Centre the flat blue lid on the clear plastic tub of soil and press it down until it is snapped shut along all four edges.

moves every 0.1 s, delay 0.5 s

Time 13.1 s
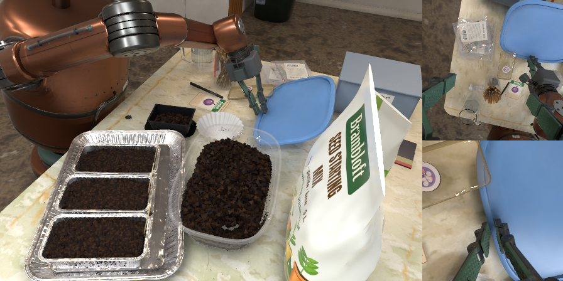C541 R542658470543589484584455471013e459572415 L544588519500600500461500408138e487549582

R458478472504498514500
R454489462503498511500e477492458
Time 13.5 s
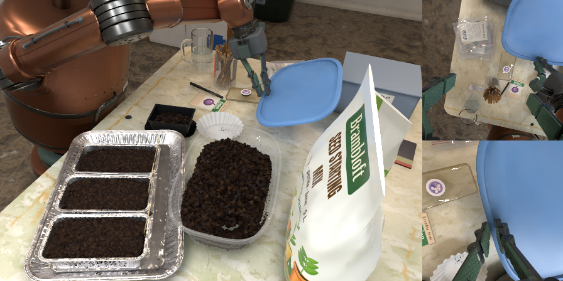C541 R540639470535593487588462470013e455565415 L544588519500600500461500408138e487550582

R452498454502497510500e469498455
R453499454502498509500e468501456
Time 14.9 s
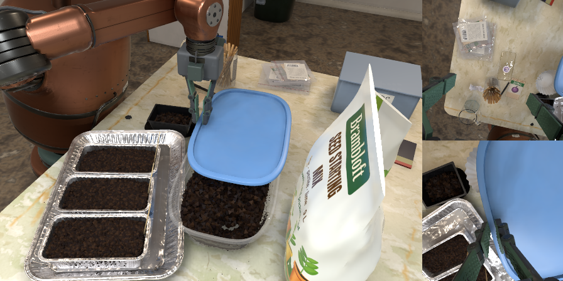C541 R493630417500600500597500475013e418563369 L544588519500600500461500408138e487550582

R496501486
hold
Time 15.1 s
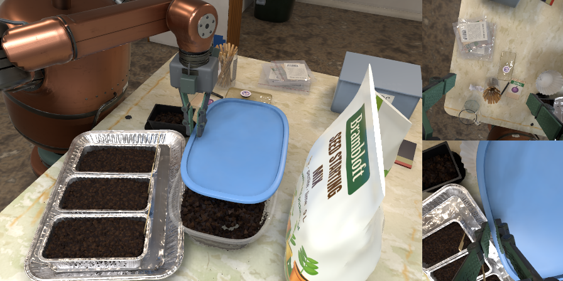C541 R490631406500600500597500475013e411566364 L544588519500600500461500408138e487550582

hold
hold
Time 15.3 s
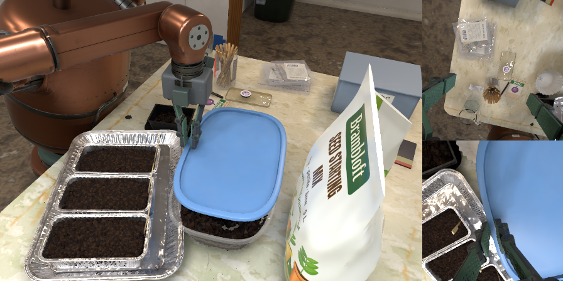C541 R487632397500600500597500475013e405568361 L544588519500600500461500408138e487550582

R500502500
R501505499
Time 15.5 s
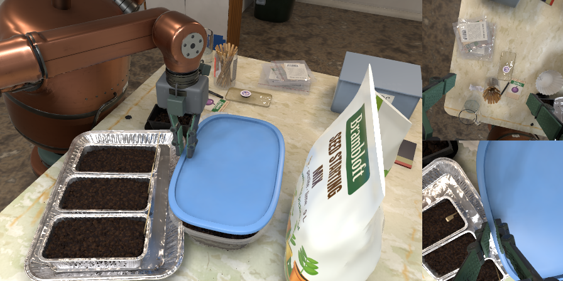C541 R486633391500600500597500475013e402569359 L544588519500600500461500408138e487550582

R501507499
R500507500
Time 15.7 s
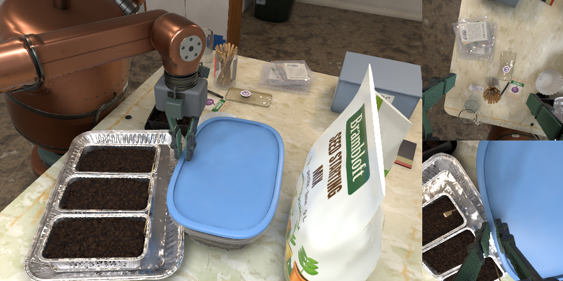C541 R485633390500600499597500475013e401569359 L544588519500600500461500408138e487550582

R500506500
R499506500
R500506500
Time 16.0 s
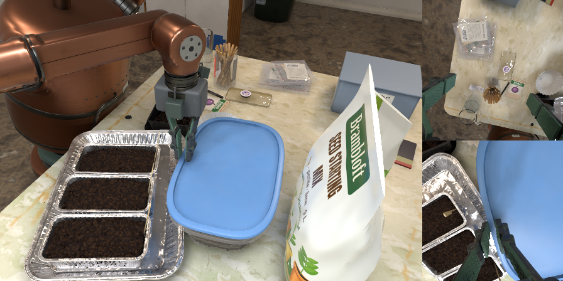C541 R485633390500600499597500475013e401569359 L544588519500600500461500408138e487550582

R499506500
hold
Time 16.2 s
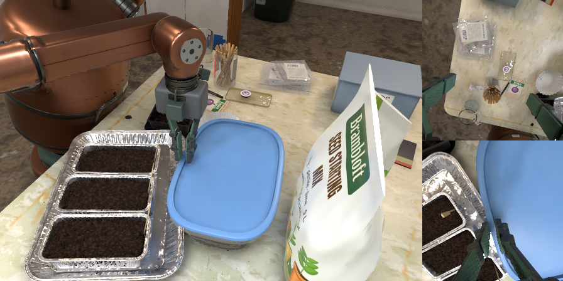C541 R485634389500600499597500475013e402570358 L544588519500600500461500408138e487550582

R500502500
hold
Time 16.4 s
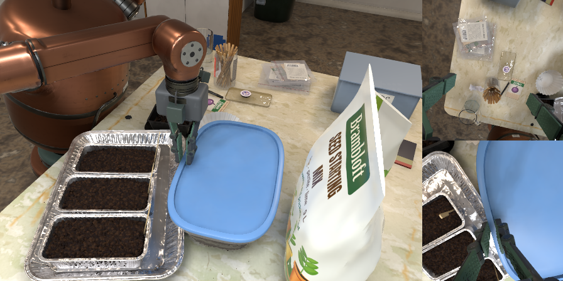C541 R485636389500600499597500475013e402570358 L544588519500600500461500408138e487550582

hold
R500499500501500501500
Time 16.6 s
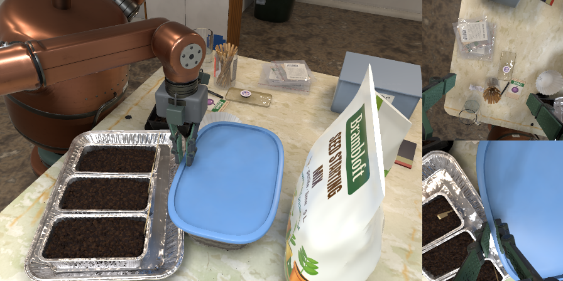C541 R485636389500600499597500475013e401571358 L544588519500600500461500408138e487550582

R500496501
R499493501
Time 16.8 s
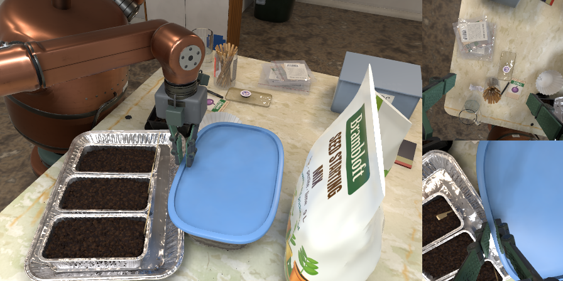C541 R485637389501600499597499475013e401571358 L544588519500600500461500408138e487550582

R499492501501500501500
R499495500
R500500500
R500504500
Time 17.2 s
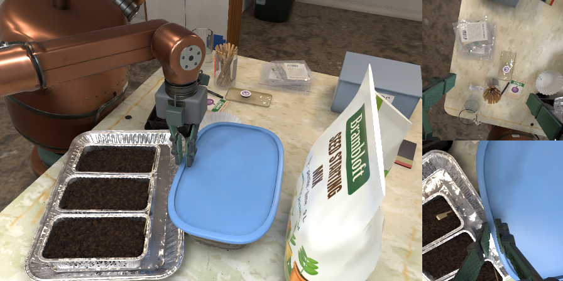C541 R485637389500600499597500475013e402571358 L544588519500600500461500408138e487550582

R500506500
R500506500
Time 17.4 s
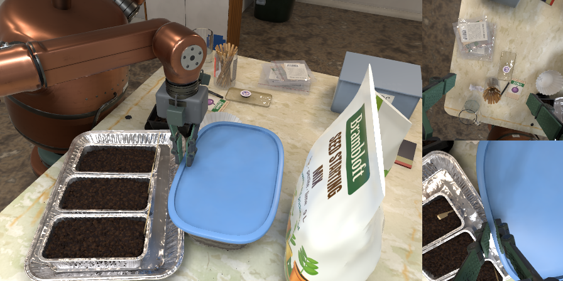C541 R485636389499600500597501475013e402571358 L544588519500600500461500408138e487550582

R500505500
R500503500
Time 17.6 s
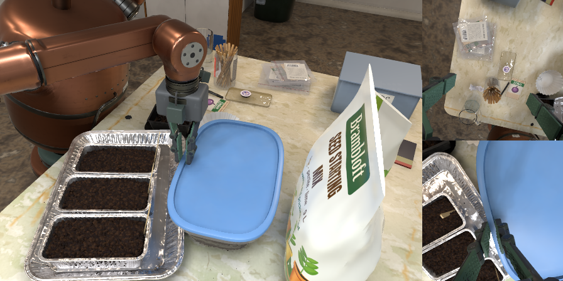C541 R485635389499600501597501475013e402570358 L544588519500600500461500408138e487550582

hold
hold
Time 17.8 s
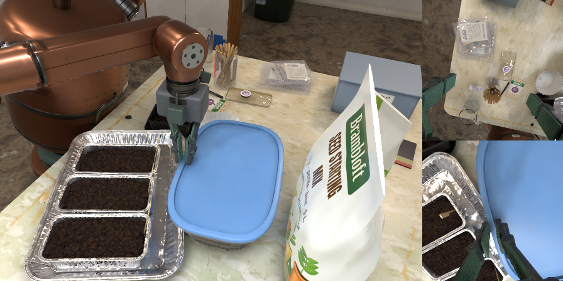C541 R485636389499600501597501475013e402571358 L544588519500600500461500408138e487550582

hold
hold
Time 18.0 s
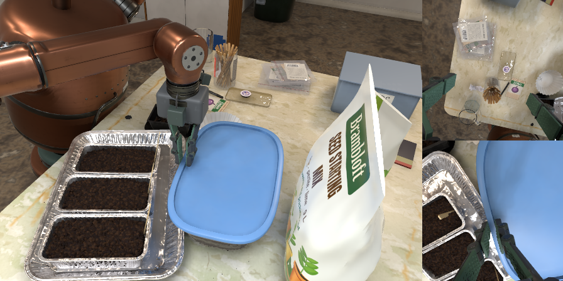C541 R485637389499600500597501475013e402571358 L544588519500600500461500408138e487550582

hold
R500500500
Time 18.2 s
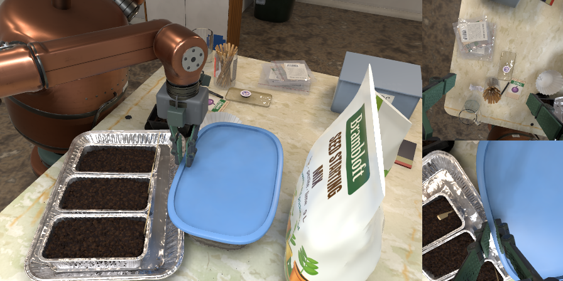C541 R485637389499600500597501475013e402571358 L544588519500600500461500408138e487550582

hold
hold
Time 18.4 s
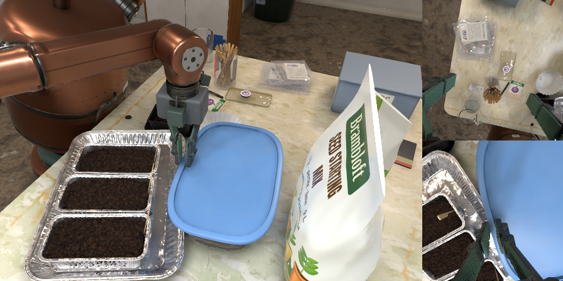C541 R485637389499600500597501475013e402571358 L544588519500600500461500408138e487550582

hold
hold
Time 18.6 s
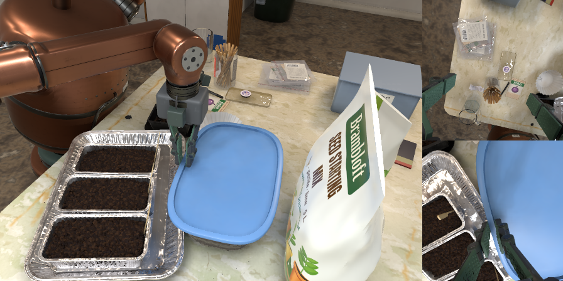C541 R485637389499600500597501475013e402571358 L544588519500600500461500408138e487550582

hold
hold
hold
R500499500500500500510
R500500500
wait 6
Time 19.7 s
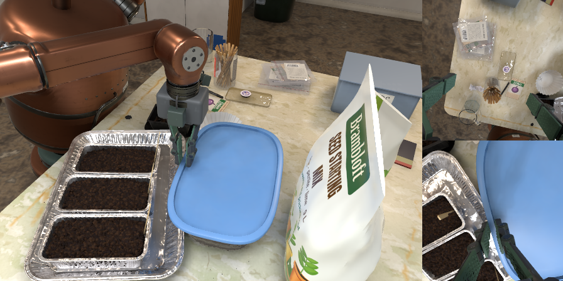C541 R485637389498600500597502475013e402571358 L544588519500600500461500408138e487550582

hold
R500496500
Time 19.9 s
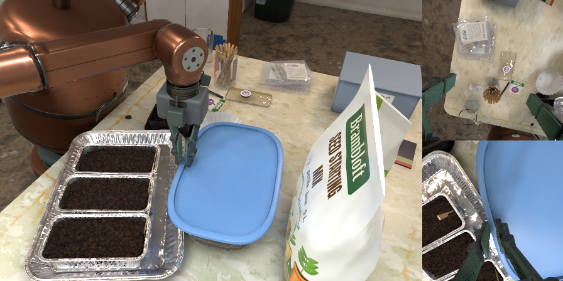C541 R485637389499600500597502475014e402571358 L544588519500600500461500408138e487550582

R500491500
R509487498
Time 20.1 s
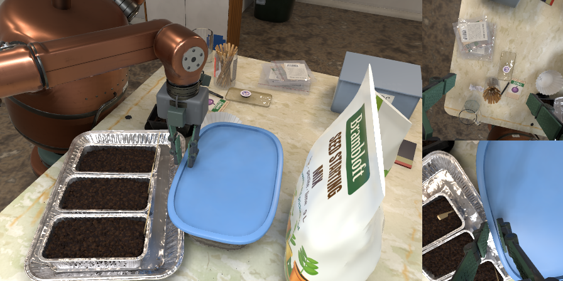C541 R485637389499600500597501475023e402571358 L544588519500600500461500408138e487550582

R523487494
R540491490500500499500
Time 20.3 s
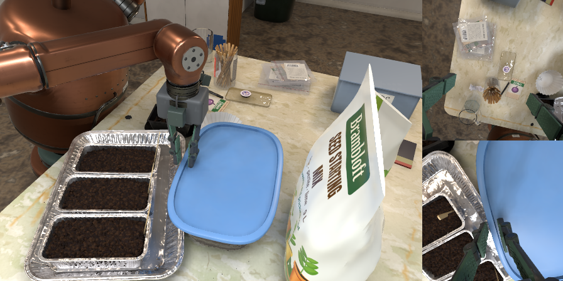C541 R485637389499600500597501475023e402571358 L544588519500600500461500408138e487550582

R553496487e542500518
R555500487499500499500
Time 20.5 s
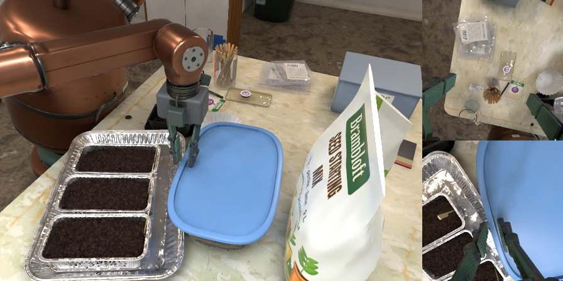C541 R485637389499600500597501475023e402571358 L544588519500600500461500408138e487550582

R550502488499500499500
R536508492
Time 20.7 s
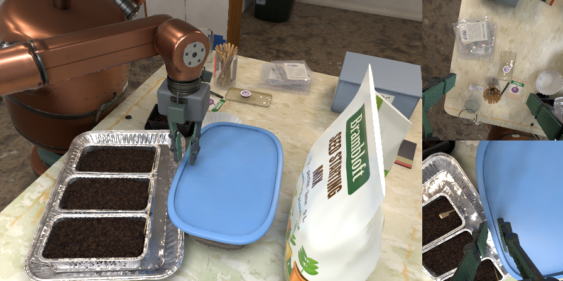C541 R487634389499600500597501475023e403571358 L544587519500600500461500408138e487550582

R520515495
R508518498
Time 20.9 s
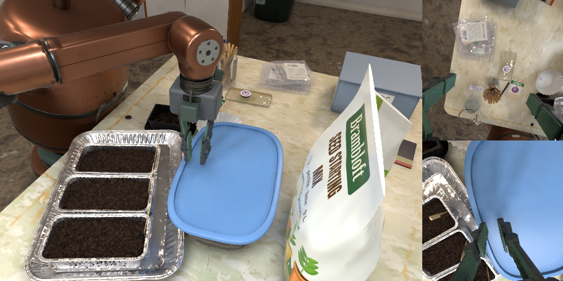C541 R495633387499600501597501475023e408571360 L544588519500600500461500408138e487550582

R501518499
R500515500
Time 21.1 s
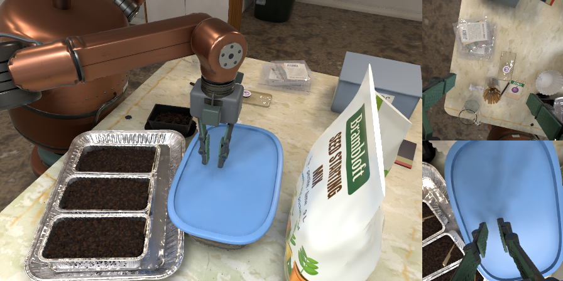C541 R502633385499600501597501475023e416571364 L544588519500600500461500408138e487550582

R500519500
R500524500
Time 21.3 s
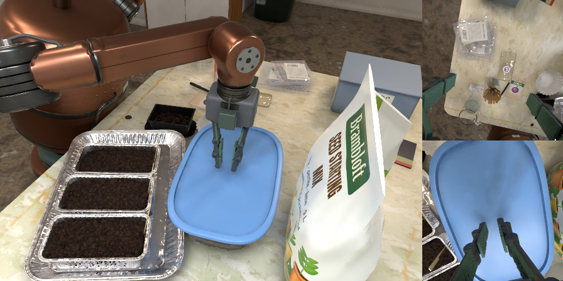C541 R511634383499600501597501475023e423572367 L544588519500600500461500408138e487550582

R500528500
R500530499
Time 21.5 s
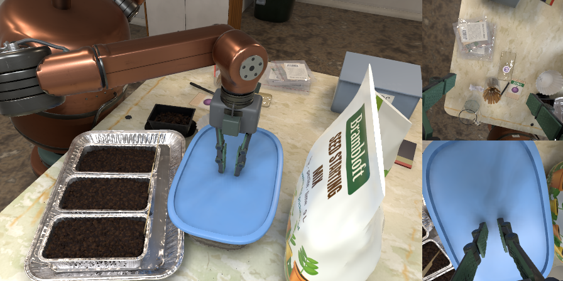C541 R512637383499600500597501475023e424574367 L544588519500600500461500408138e487550582

hold
R500530499
